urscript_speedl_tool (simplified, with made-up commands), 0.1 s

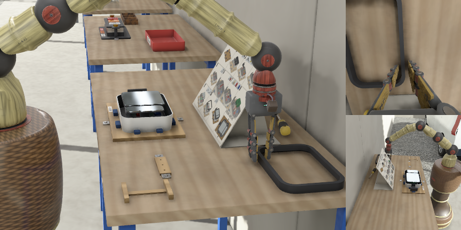R 254 628 1465, 0 100 0, -99 0 -17, 29. Base. Camera 658, 0 33 94, 100 -1 0

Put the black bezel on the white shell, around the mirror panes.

speedl(in_tool([0.000, 0.000, 0.000, 0.00, 0.00, 0.00]), a=5)
rq_move(254)
set_base([0.000, 0.000, 0.00])
